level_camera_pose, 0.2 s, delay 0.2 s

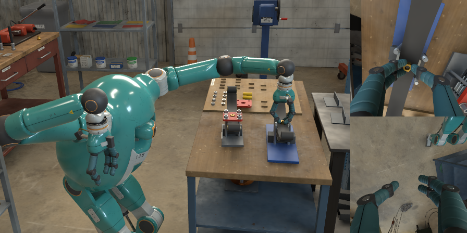R -233 653 1045, 0 100 0, 42 0 91, 40, tips 0 -29 145, 12 28 146, -12 28 146. L 431 770 1627, 0 100 0, -100 0 -4, 8, tips 0 13 145, 12 -11 146, -12 -13 146. Base. Camera 886, -1 41 91, 100 4 0
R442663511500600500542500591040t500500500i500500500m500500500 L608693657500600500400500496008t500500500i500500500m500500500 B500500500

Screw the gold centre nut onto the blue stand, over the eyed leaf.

R442663511500600500542500591041 L608693657500600500418500557000t500485493i500510495m500512495
